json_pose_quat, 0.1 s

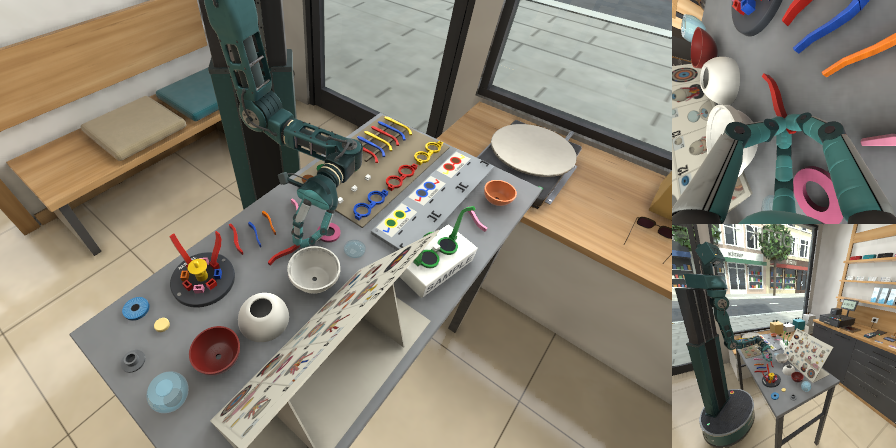R 419 123 23, 57 -43 -70, -55 42 -72, 0, tips 0 -5 151, 9 5 152, -9 5 153. Base. Camera 1014 160 759, -65 5 -75, 7 100 1
{"arm": {"position": [0.419, 0.123, 0.023], "rotation": [0.174, -0.409, 0.825, -0.349], "gripper": 0.000, "thumb": [0.000, -0.005, 0.151], "index": [0.009, 0.005, 0.152], "middle": [-0.009, 0.005, 0.153]}, "base": [0.000, 0.000, 0.000]}

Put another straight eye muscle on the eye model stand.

{"arm": {"position": [0.419, 0.122, 0.040], "thumb": [0.000, -0.001, 0.149], "index": [-0.003, -0.001, 0.146], "middle": [0.003, -0.001, 0.146]}}
